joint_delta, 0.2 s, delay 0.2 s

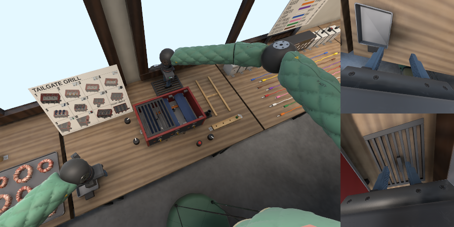R joints 78 22 -105 65 -92 67 -43, 934 -101 75, 0 0 -100, 100 -3 0, 40. L joints 69 77 -102 125 -115 66 55, 528 422 111, 1 0 -100, 2 -100 0, 64. Torso joints 908. Base. Camera 330 186 905, 41 -23 -88, -41 -91 4

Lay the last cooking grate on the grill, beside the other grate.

R499498500496500499498500 L467563479473492436430500
